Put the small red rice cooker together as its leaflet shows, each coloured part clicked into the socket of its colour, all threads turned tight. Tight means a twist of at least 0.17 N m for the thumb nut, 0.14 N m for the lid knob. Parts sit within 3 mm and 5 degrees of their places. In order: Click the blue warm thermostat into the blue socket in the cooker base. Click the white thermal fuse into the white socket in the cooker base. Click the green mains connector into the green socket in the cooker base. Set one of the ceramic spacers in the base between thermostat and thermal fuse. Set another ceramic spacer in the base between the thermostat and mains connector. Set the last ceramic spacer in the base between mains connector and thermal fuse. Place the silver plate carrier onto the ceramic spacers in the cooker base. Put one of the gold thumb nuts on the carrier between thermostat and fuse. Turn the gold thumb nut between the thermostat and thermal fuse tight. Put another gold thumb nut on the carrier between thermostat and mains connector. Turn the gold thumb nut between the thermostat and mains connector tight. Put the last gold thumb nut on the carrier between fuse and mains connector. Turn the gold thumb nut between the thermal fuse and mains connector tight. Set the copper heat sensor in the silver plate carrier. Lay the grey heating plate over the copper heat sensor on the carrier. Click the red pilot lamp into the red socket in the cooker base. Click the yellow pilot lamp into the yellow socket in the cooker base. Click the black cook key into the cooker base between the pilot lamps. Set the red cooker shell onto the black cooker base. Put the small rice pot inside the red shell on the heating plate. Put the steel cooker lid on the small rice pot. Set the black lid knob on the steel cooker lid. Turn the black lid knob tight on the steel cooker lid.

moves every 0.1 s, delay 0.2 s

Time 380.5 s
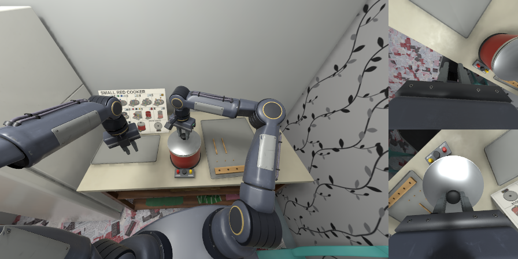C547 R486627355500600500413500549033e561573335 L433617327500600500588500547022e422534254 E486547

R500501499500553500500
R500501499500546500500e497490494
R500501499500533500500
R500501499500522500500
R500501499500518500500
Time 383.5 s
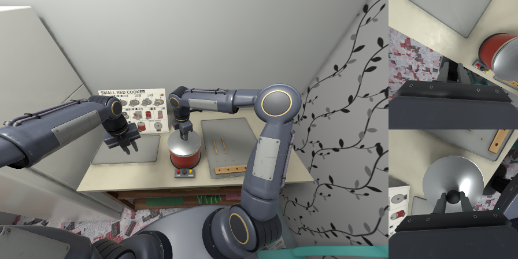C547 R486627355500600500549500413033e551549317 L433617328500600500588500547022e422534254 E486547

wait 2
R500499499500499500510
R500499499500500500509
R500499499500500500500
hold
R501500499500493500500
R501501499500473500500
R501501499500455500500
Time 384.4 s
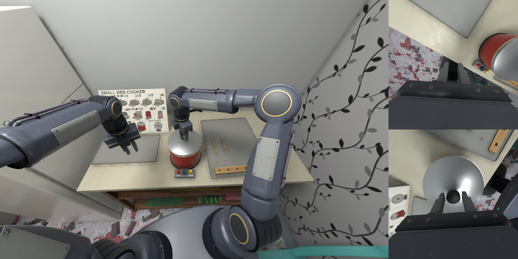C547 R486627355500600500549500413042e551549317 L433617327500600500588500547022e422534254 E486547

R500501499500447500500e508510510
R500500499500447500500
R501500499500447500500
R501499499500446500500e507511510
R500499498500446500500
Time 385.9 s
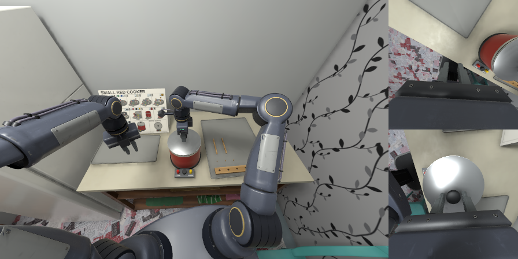C547 R486627355500600500483500599042e560566331 L433617327500600500588500547022e422534254 E486547

R500499499501447500500
R500500499500446500500
R500499499500446500500e500515508
R500499499500447500500
R501499499500447500500e500516508
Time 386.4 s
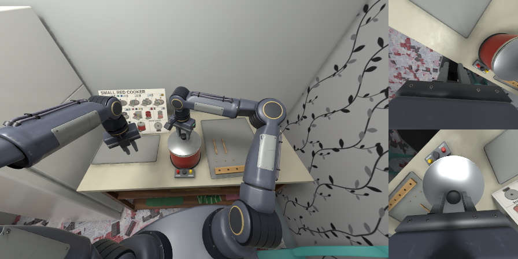C547 R486627355500600500408500539042e561573335 L433617327500600500588500547022e422534254 E486547

R500499499500446500500
R500500499500447500500
R500500499500446500500e499515507
R500499499500453500500
R500499499500473500500
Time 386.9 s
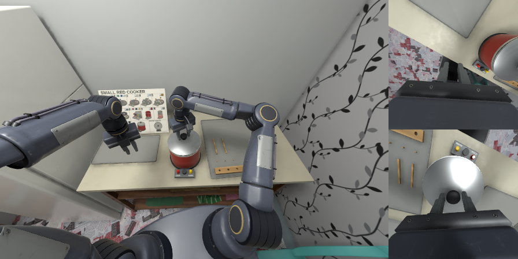C547 R486627355500600500418500443042e561580339 L433617327500600500588500547022e422534254 E486547

R500499499500492500500
hold
hold
R501500499500501500487
hold
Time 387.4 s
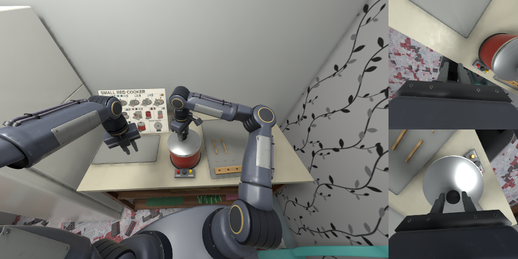C547 R486627355500600500450500413042e561584340 L433617327500600500588500547022e422534254 E486547

hold
hold
hold
R500499499
R500499499501506500500
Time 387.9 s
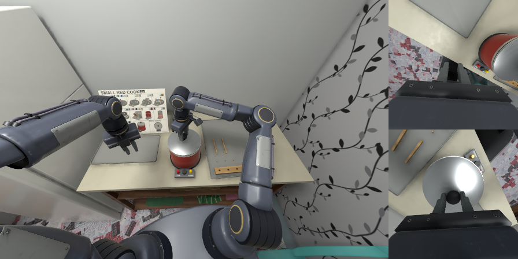C547 R486627355500600500449500414034e561584340 L433617327500600500588500547022e422534254 E486547

R500500499501526500494e501496498
R500501499500545500500
R500501499500553500500e501489495
R500501499500554500500
R500501499500554500500e500487494
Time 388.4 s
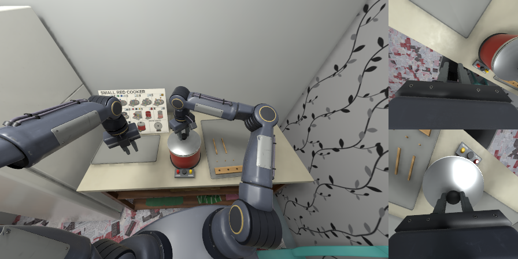C547 R486627355500600500416500445033e561581339 L433617327500600500588500547022e422534254 E486547

R500501499500554500500
R501501499500553500500e500487493
R501501499500553500500
R501501499500554500500e498488493
R501501499500550499500
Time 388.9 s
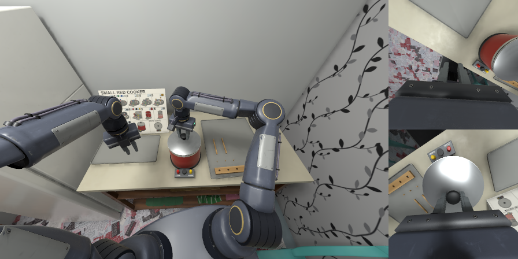C547 R486627355500600500405500532033e562574336 L433617327500600500588500547022e422534254 E486547

R501501499500536499500
R501501499500523500500
R501501499500518500500e499498499
R501501499500517500500
R501501499500518500500
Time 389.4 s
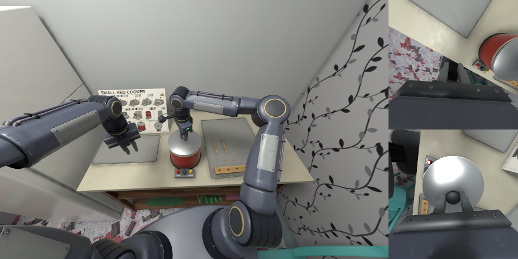C547 R486627355500600500457500590033e561568332 L433617327500600500588500547022e422534254 E486547

R501501499500522500500
R501501499500535500500e497493496
R501501499500547500500
R501501498500552500500
R501501498500554500500e495489492
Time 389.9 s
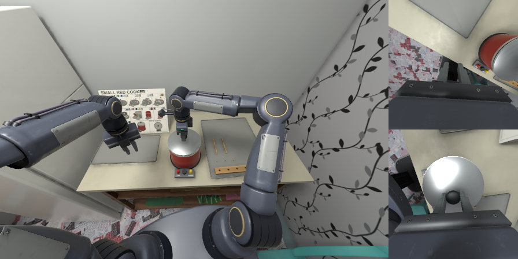C547 R486627355500600500507500600033e560565330 L433617327500600500588500547022e422534254 E486547

R501501499499553500500
R501501499499549500500
R500501498500535500500
R500501498500523500500
R501501498499519500500
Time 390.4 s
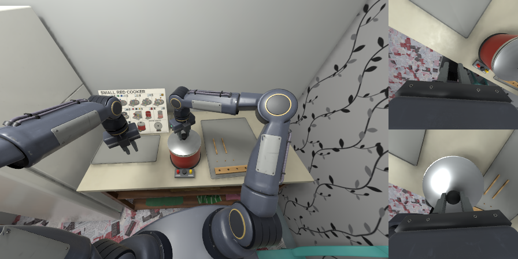C547 R486627355500600500585500553033e558558325 L433617327500600500588500547022e422534254 E486547

R501501498499518500500e499499500
R500501498500517500500
R500501498500521500500
R500501498500535500500
R500501498499548500500e495493494
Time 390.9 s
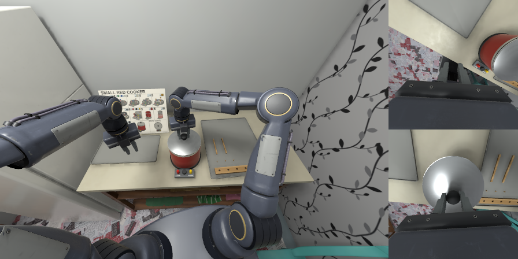C547 R486628355500600501598500519033e556556323 L433617327500600500588500547022e422534254 E486547

R500501498500553500500
R500501499500548500500
R500501499500535500500
R500501499500524500500e498498498
R500501499500518500500
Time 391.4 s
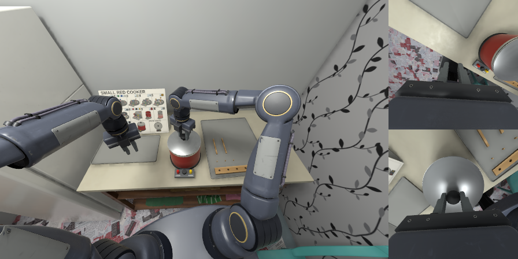C547 R486628355500600500583500444033e553551319 L433617327500600500588500547022e422534254 E486547

R500501499500517500500
R500500499500517500500
R500500499500515500500
R500500499500509500500
hold
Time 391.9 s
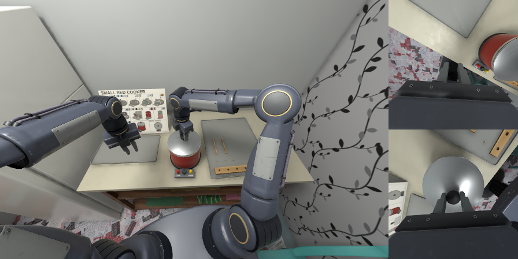C547 R486628355500600500553500416033e552549318 L433617328500600500588500547022e422534254 E486547

hold
R500500499500500500510
R500500499500500500509
hold
hold
R501500499500493500500
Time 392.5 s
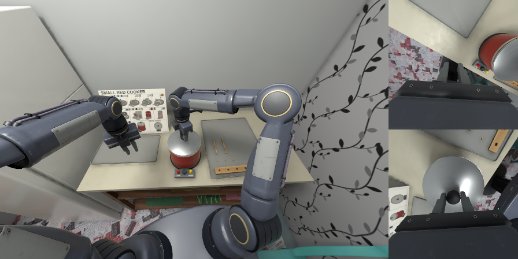C547 R486628355500600500549500413042e551549317 L433617327500600500588500547022e422534254 E486547

R501500499500473500500e505506506
R500499499500455500500
R500499500500448501500
R500499499500446501500e508510510
R501500499500446500500
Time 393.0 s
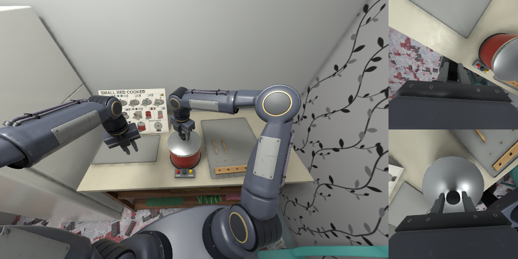C547 R486628355500600500583500444042e553551319 L433617327500600500588500547022e422534254 E486547

R501500499501447500500
R500499499500447500500e506512510
R500499499500447500500
R500500500500446500500e505514511
R500499499500447500500
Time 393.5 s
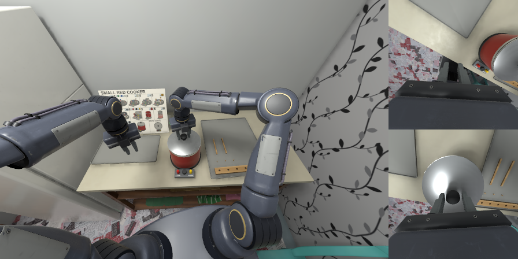C547 R486628355500600500595500531042e557556324 L433617327500600500588500547022e422534254 E486547

R500499499500448500500e504513510
R500499499501447500500
R501500499501447500500e504514510
R501499498500447500500
R500500499500447500500e502515510
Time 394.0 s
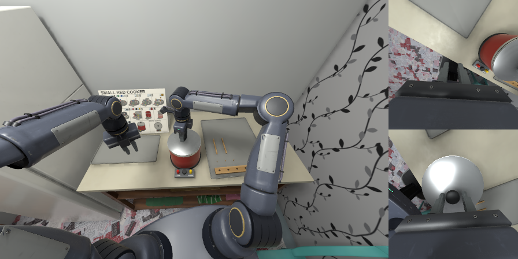C547 R486628355500600500514500599042e559563329 L433617327500600500588500547022e422534254 E486547

R500499499500446500500
R500499499500447500500e501516510
R500499499500446500500
R500500499501447500500
R501500499501448500500e501515508
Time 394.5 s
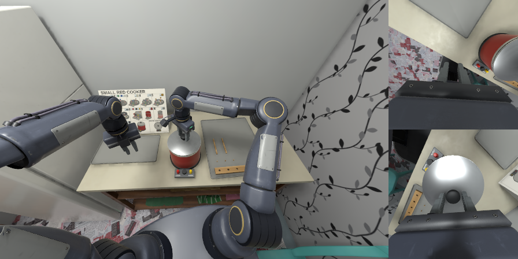C547 R486627355500600500424500565042e561571334 L433617327500600500588500547022e422534254 E486547

R501499499500447500500
R500499500500446500500
R500499499500446500500e498515508
R500500498500447500500
R500500499500446500500e498515507
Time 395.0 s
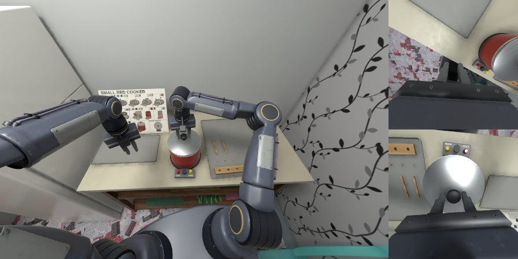C547 R486627355500600500402500480042e562578338 L433617327500600500588500547022e422534254 E486547

R500499499500454500500
R500499499500473500500
hold
hold
R501499499501501500487
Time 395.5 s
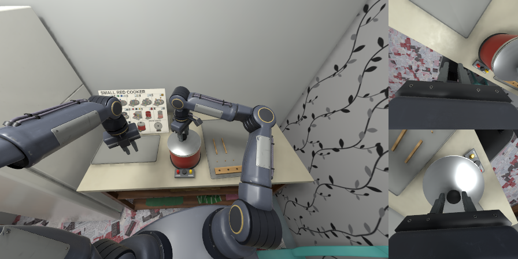C547 R486627355500600500450500413042e561584341 L433617327500600500588500547022e422534254 E486547

hold
R500500499500500500500
hold
hold
R500500499500516501500
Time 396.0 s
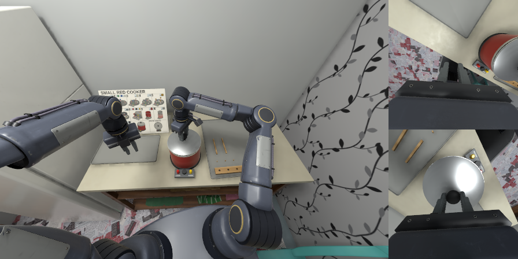C547 R486627355500600500449500414033e561584340 L433617327500600500588500547022e422534254 E486547

R500501499500538501494e500495498
R500501499500551500500
R500501499499553500500
R501501499500554501500e501488494
R501501499500553500500
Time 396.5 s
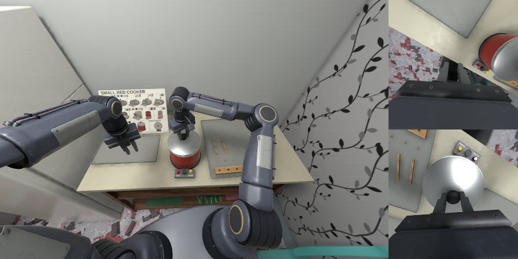C547 R486627355500600500411500454033e561581339 L433617327500600500588500547022e422534254 E486547

R500501499500553500500e500489494
R500501499500553500500
R501501499500543500500
R501501499500528500500
R501501499500520500500e500498499
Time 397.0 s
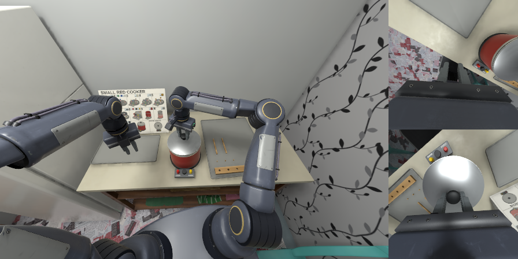C547 R486627355500600500413500549033e561573335 L433617327500600500588500547022e422534254 E486547

R501501499500518500500
R501501499500517500500
R501501499500518500500
R501501499500528500500
R501501499500543500500e498491495
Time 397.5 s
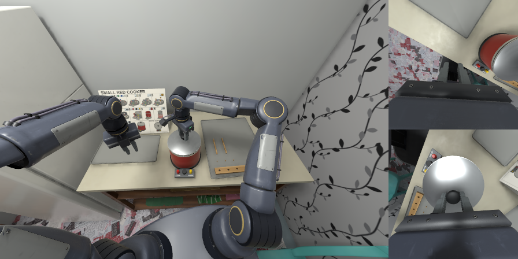C547 R486627355500600500437500578033e561570334 L433617327500600500588500547022e422534254 E486547

R501501499500551500500
R501501499500552500500
R501501499500542499500e497491494
R501501499500528499500
R501501499500520500500
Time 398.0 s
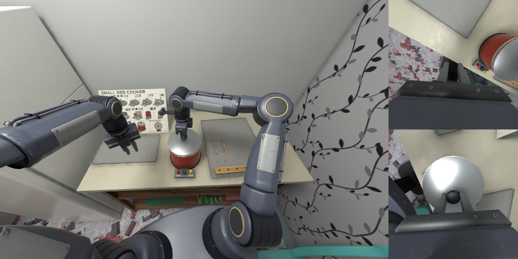C547 R486628355500600500515500599033e560564330 L433617327500600500588500547022e422534254 E486547

R501501498500518500500
R501501498500517500500
R501501498500518500500
R501501498500528500500e497496497
R501501498500542499500
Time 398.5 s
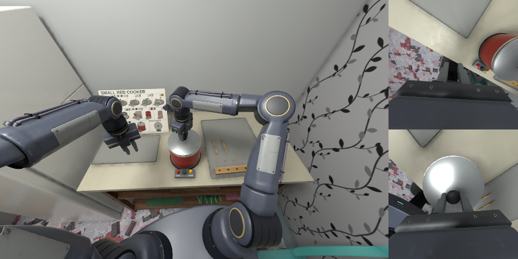C547 R486628355500600500551500586033e559561328 L433617327500600500588500547022e422534254 E486547

R501501499500551500500
R501501499500553500500e494490493
R500501498500542500500
R500501498500529500500
R500501498500520500500
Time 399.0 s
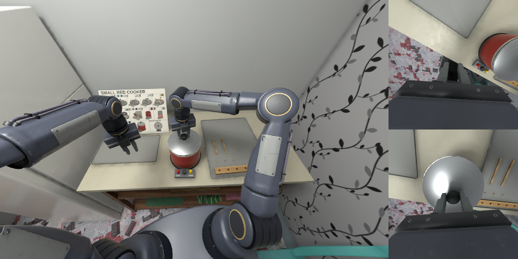C547 R486628355500600500598500521033e557556324 L433617327500600500588500547022e422534254 E486547

R500501498500518500500
R500501498500517500500
R500501498499518500500
R500501498499528500500e497498499
R500501499500542500500
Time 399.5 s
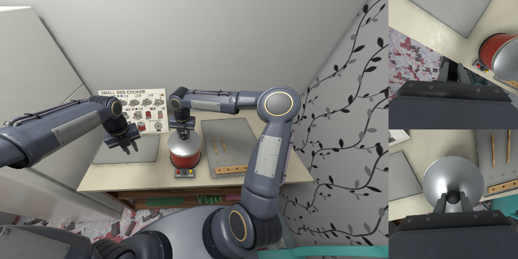C547 R486628355500600500599500483033e555553321 L433617327500600500588500547022e422534254 E486547

R500501499500540500500
R500501499500527500500
R500501499500520500500
R500501499500518500500
R500501499500517500500e498501500
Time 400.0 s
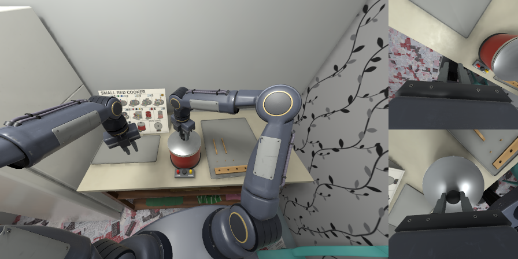C547 R486628355500600500574500433033e553551319 L433617328500600500588500547022e422534254 E486547

R500501499500517500500
R500501499500512500500
hold
hold
R500499499500500500500
